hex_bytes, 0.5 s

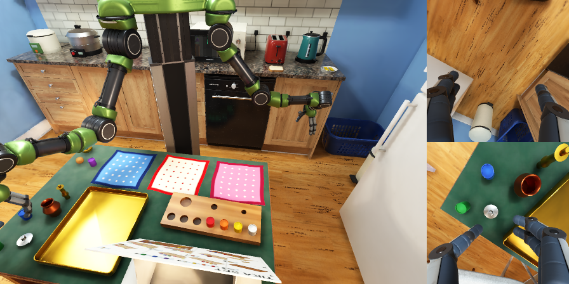R -648 610 367, 1 100 0, 81 -1 59, 52, tips 0 -35 145, 12 34 146, -12 34 147. L 580 762 1095, 0 100 0, -32 0 95, 126, tips 0 75 145, 12 -74 147, -12 -74 147. Base. Camera 1534, 0 63 78, 100 0 0

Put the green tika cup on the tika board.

8A64FE9127F780B8F1962800800800800800800800800800800800800800800800000800800800800800800800800800800800800
